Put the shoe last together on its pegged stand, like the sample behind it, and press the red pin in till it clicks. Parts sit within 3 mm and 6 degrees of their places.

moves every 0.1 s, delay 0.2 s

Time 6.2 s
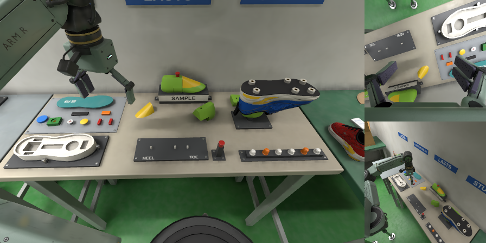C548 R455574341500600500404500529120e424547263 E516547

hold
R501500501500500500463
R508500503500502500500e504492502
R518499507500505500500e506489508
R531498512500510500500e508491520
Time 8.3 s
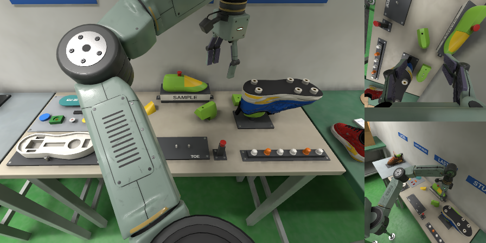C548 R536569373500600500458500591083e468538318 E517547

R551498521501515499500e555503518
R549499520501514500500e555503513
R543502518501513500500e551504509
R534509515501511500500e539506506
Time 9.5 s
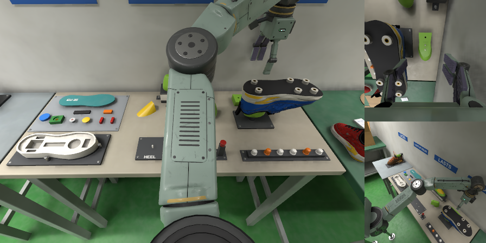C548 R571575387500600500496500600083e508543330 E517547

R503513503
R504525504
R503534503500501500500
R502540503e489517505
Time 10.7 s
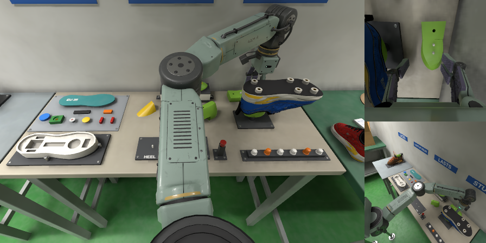C548 R573603389500600500497500600075e502557335 E517547

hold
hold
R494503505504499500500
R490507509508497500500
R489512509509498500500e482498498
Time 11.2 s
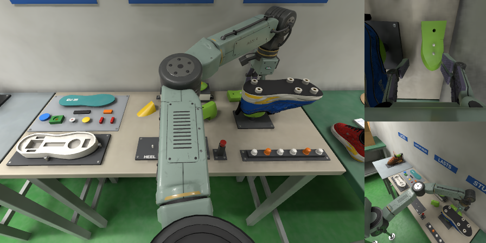C548 R573604389500600500497500600075e501558335 E517547

R494513505507499501500
R497511502504500501500
R499509500
R500506498498500499500
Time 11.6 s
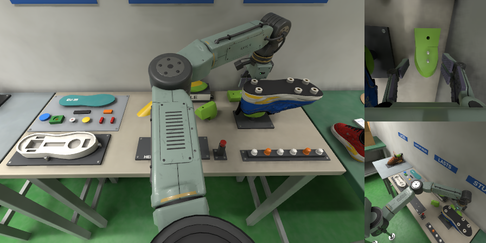C548 R569609392499599511494488599075e495558334 E517547

R500502495496500499500
R500498493492500499500
R501497492491500500500
R501498494493500500500
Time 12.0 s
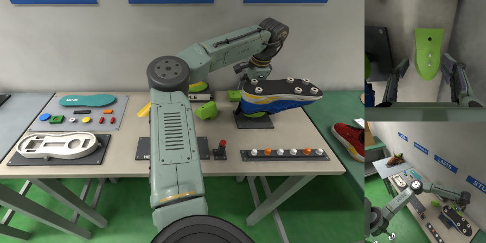C548 R569611391500600509494491599075e495559334 E517547

hold
hold
hold
R500501505500502500500
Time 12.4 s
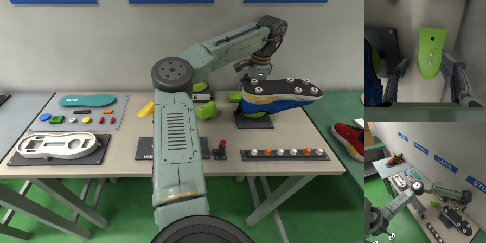C548 R569610389500600500494500600075e497560335 E517547

R500502508500504500500
R500505506
R500507503500501500460
R500506501500500500460
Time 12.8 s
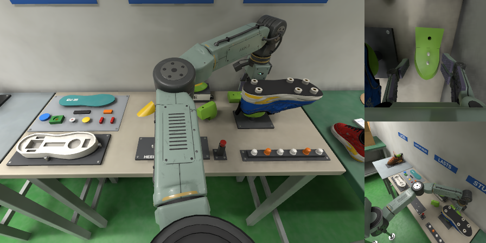C548 R569610390500600500497500600075e498560335 E517547

R500504500500500500460
R500502500501500500460
R500502500500500500490
R500502500500500500490
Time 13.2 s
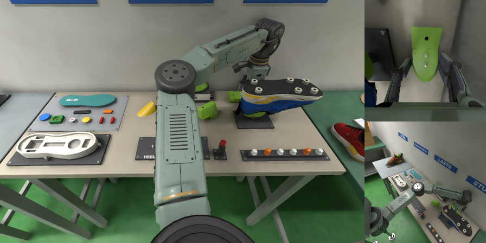C548 R569613391500600500498500600064e499562335 E517547

R500502500500500500490
hold
hold
hold
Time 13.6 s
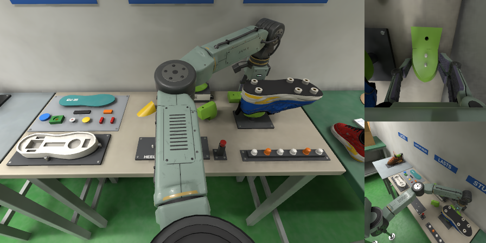C548 R569613391500600500498500600063e499562336 E517547

R500493499
R500483497e501487498
R500467495
R500455495
R500449497
R500448498e512475493
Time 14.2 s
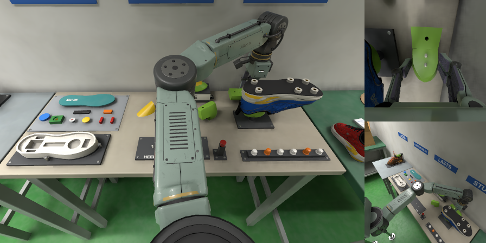C548 R569603390500600500498500600063e499555334 E517547

R497451497e510475492
R494456494e505478492
R488463489e493482492
R481469483e481483492
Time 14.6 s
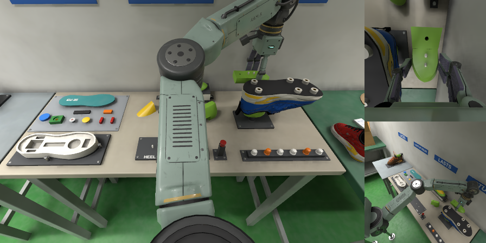C548 R568582388500600500498500600063e503546331 E517547

R473476476e467487490
R467484470e457491488
R462493466499499500500e450494485
R461499464e449498483
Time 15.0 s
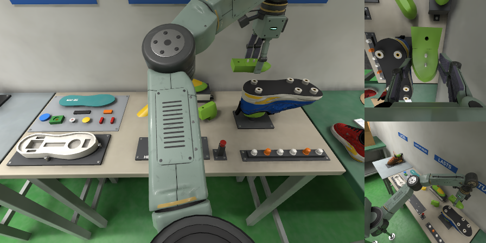C548 R562571382500600501498499600063e495541328 E517547

R459504463e449502481
R459507464e451505479
R460511464e453507477
R461513464e455509475
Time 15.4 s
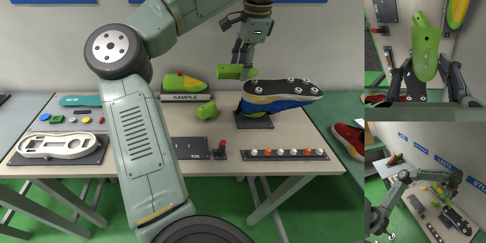C548 R545570367501600501497499600063e473539321 E517547

R460515464e456511473
R460516464498500500500e458514471
R462518465e461517470
R462522465e462517466
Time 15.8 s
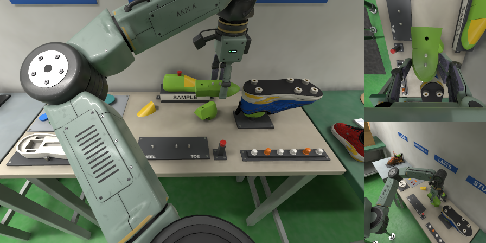C548 R528575352500600501497499600063e453543310 E517547

R466524469e466506460
R470527472e471506461
R475530477499499500500e476513468
R480532482e480520476
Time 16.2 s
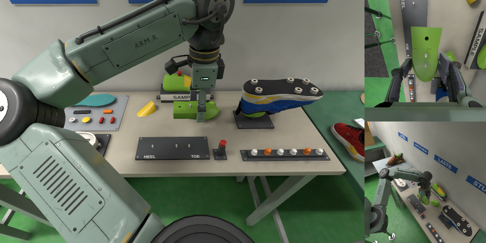C548 R511585336500600500497500600063e434549291 E517547

R487530489e487519486
R493527493e491516492
R496523496e495512496
R498519499e497509498
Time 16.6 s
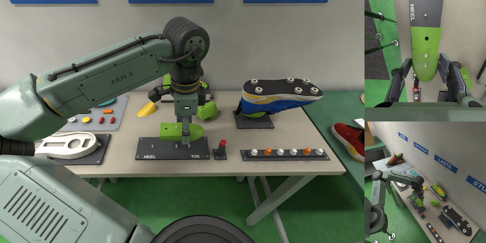C548 R504596330501600499496501600063e428555285 E517547

R500514500
R500509500501500500500
R500504500
R500501500
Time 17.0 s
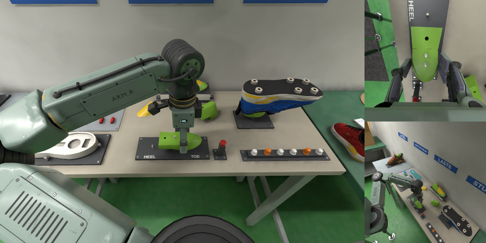C548 R503605329501600499496501600063e426560283 E517547

hold
hold
R500501501500500501500
R500503501
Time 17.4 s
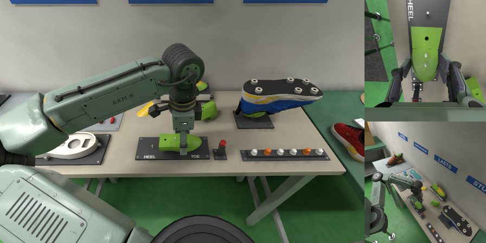C548 R503606329501600500496500600063e426560283 E517547

R500506501
R500508500
R500508500
R500508500
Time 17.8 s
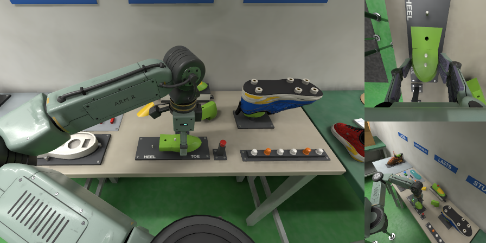C548 R503608329500600500496500600063e426561284 E517547

R500505500
hold
hold
R500501500500500500515
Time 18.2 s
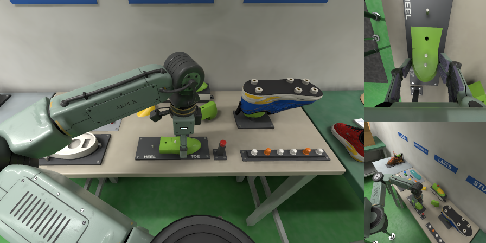C548 R503611329500600500496500600063e426562284 E517547

hold
hold
hold
hold
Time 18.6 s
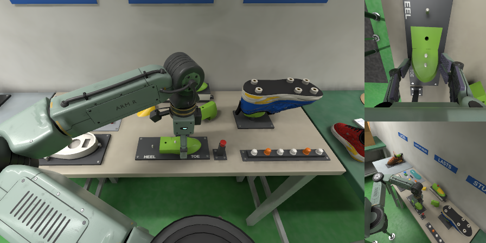C548 R503611329500600500496500600073e426563284 E517547

hold
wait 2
R500492500
R499483501
R497474504500497501500e504483500
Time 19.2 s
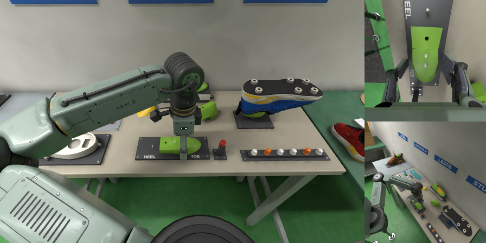C548 R503610329500600500496500600079e426562284 E517547

R494470509500493503500e507475501
R487471520499490505500
R480476531499488505514
R475484539499487505500
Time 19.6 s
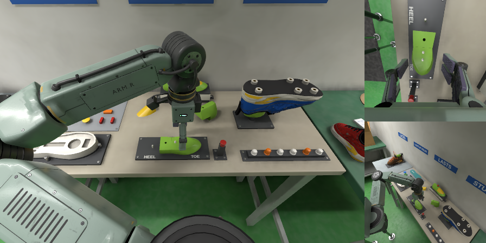C548 R501600332497600500490500599079e428556284 E517547

R473489541499486506500e512486513
R472493543499486506500e514487516
R471494544499486506500e515489518
R472497543498486506500e516493521
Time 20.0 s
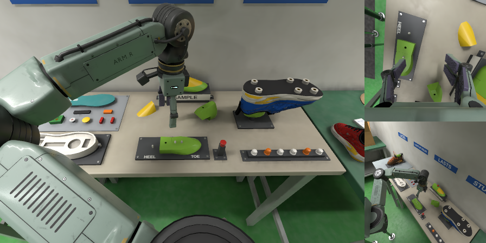C548 R491593348490599496471501596092e432550288 E517547

R473500541498487506500e517496522
R477507536499489505500e515500521
R480514529499490505500
R488519519499492504500
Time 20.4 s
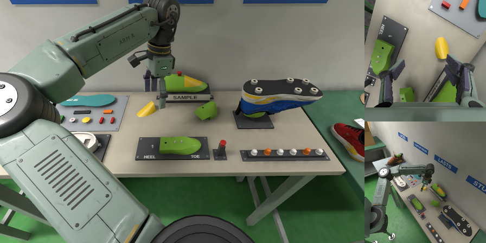C548 R479592366484598490453501588093e439546297 E517547

R494521510499494503500
R498518504
R499513501501499500500
R500507500
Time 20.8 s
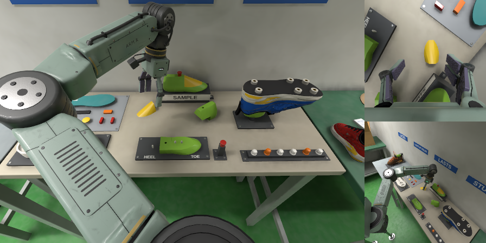C548 R475600373480597485443501582093e442550304 E517547

hold
hold
hold
R500504501500500501500
R500510501500499501500
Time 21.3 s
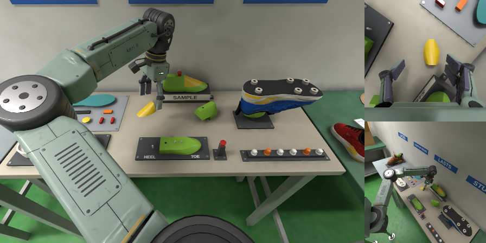C548 R475602373481597486443500582093e442552303 E517547

R501517501e499505501
R500520500e498506500
R500517500
R500512500500500500460
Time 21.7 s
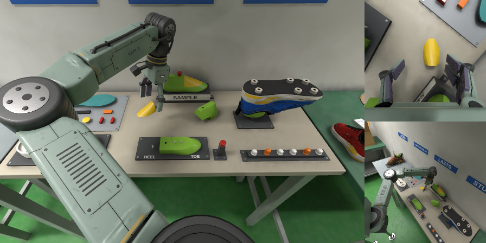C548 R475607373480597486442500582093e441553304 E517547

R500507500501500500460
R500504500501500500460
R500502500500500500460
R500501500500500500460
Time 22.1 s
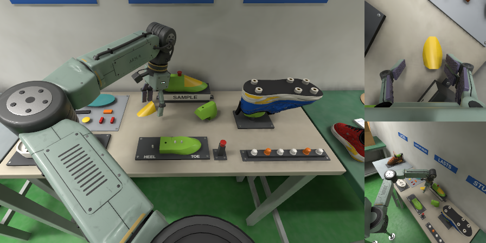C548 R475611373480597486442500582088e441555304 E517547

R500500500500500500460
R500500500500500500460
R500500500500500500460
R500500500500500500460
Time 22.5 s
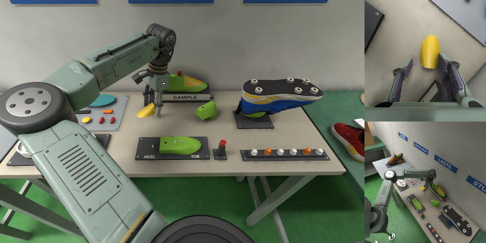C548 R475612373480597487442499582054e441555304 E517547

R500500500500500500490
R500500500499500500490
R500500500499500500490
hold
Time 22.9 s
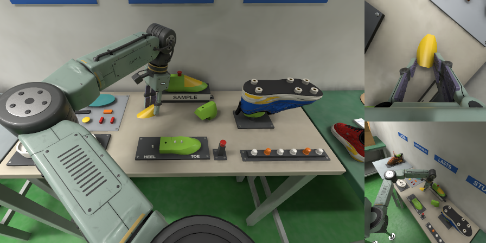C548 R475611373480597487442499582039e441555304 E517547

hold
R500495499500497500500
R500489499500492500500
R500485499501487500500
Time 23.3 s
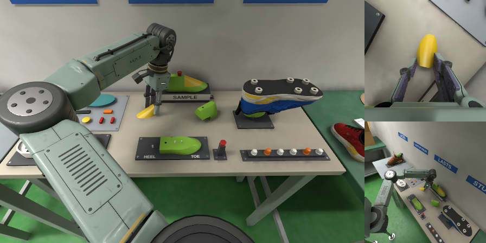C548 R475611373480597486442500581039e441555304 E517547

R502485497500483500500
R502485495500481500500e503490499
R503486494500481500500e502490498
R503487493500481500500e501491497
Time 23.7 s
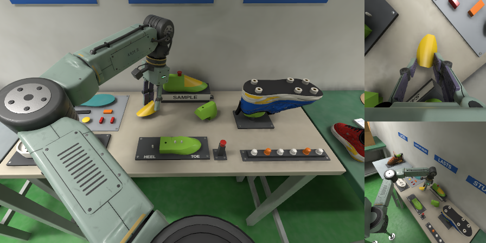C548 R475605372483597483427500568039e442553304 E517547

R504488492500481500500
R504489491500481500500
R504489490500481500500
R505490489499481500500
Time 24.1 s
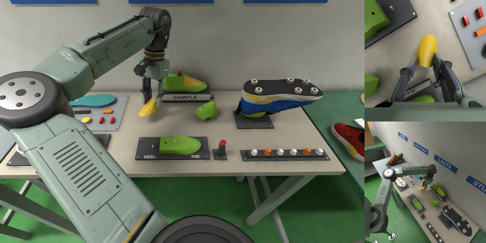C548 R477599369489597479409499542039e442549302 E517547

R505491488499481499500e497492491
R505492488500481499500
R505492488500481500500
R506492488500481500500
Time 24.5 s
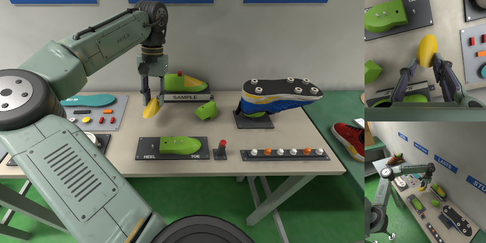C548 R479595364496597476401500515039e440546298 E517547

R506493488500481500500
R506494487500481500500e495491487
R506494487499481499500e496490486
R506494487499481499500e495492486
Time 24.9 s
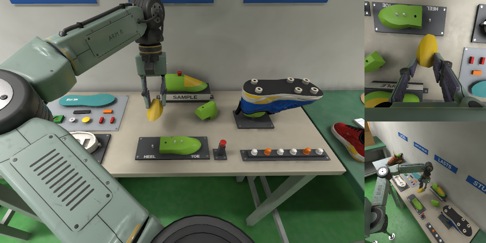C548 R481593359502597477401499487039e438543293 E517547

R506495487500481500500e492501488
R506495487500481500500e490506489
R506496487500481500500e491505488
R506496487499481499500e491505488
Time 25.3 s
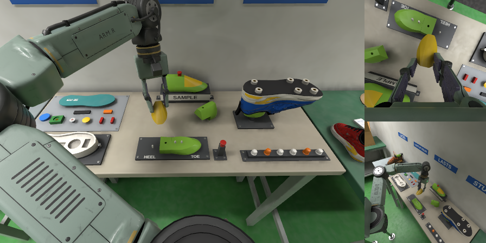C548 R484591354508597478407499464039e436541289 E517547

R506496487499482500500e491507488
R506496487500482500500e492503486
R506496487500481500500e494497483
R506496486500481499500
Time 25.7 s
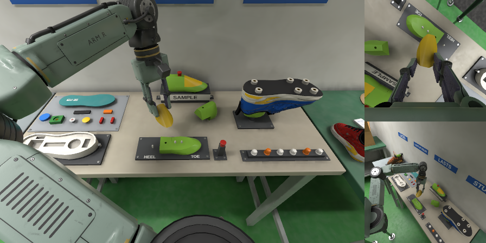C548 R486589348514597481420499440039e432544284 E517547

R506498486500481499500e493500483
R505498487499481500500e492506486
R505498487499481500500e493504486
R506499487500481500500e493505485
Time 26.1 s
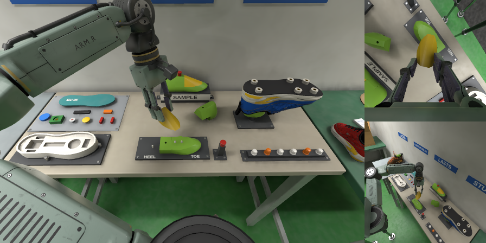C548 R489588342519597486440500420039e429543277 E517547

R506500486500481500500e492508486
R506501486500481500500e493506485
R506502487500481499500e493507484
R506504487500482499500e493510486
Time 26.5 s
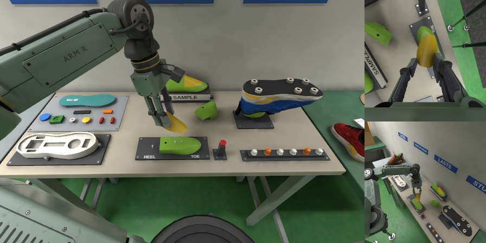C548 R491588337522597491465500406039e426545271 E517547

R505506488499482500500e495506486
R505508490499481500500
R504511491500481500500
R503513493500481500500
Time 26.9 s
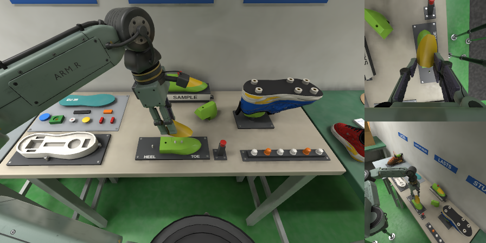C548 R493589331524597498491500400039e424548264 E517547

R501513496500482500500
R500515498500486500500
R500515499500491499500
R500513500500495499500
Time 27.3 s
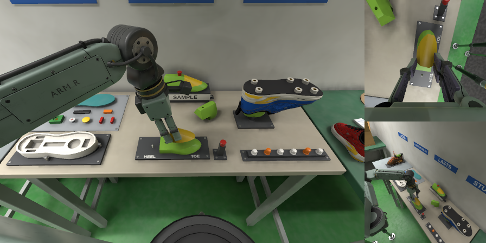C548 R495596329523597505520500402039e423546256 E517547

R500509500500498500500
R500505500
hold
R500500500
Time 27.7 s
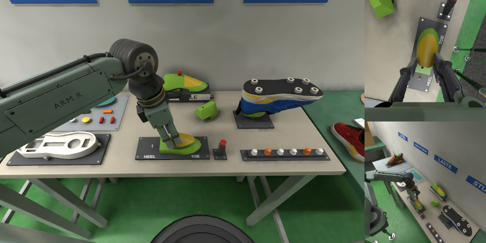C548 R495600329523597506525500403039e423547256 E517547

hold
R500500500
R500502501
R500504501e500499500
R500506500e500500500
R500507500e499501499
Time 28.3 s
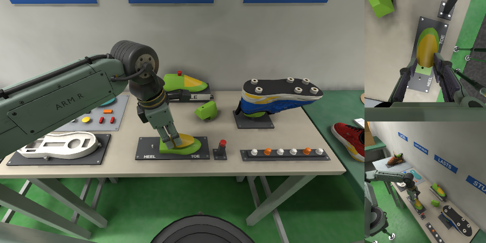C548 R495600329523597506525500403039e423547256 E517547

R500507500e499503500
R500505500e499502500
R500503500e499501500
Re499500499
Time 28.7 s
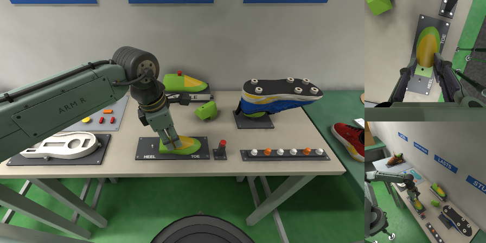C548 R495603329524597506525500403039e423548256 E517547

hold
hold
R500502500500500500526
hold
hold
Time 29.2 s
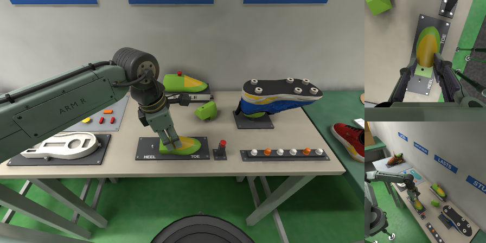C548 R495604329524597505525499403039e422548256 E517547

hold
hold
hold
hold
